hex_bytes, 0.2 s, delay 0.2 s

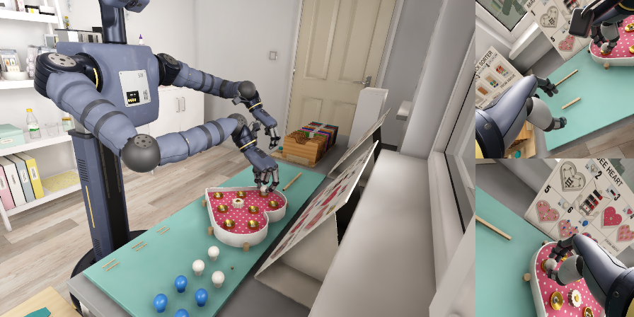R 112 414 762, 5 100 -2, 84 -5 -54, 20, tips 15 28 124, 24 63 125, 5 62 125, -10 43 55, -22 42 50. L 123 346 994, 0 100 0, -84 0 54, 56, tips 15 -11 124, 24 -82 126, 6 -82 125, -10 -40 66, -22 -39 59. Base. Camera 489, 2 39 92, 100 -6 0

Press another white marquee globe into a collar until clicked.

7F680D77E8008008008057FF7B680080084880180D8538008007F38337FB7F18378008008008008008006B3800800800800800800800800800800800800800800800800800800
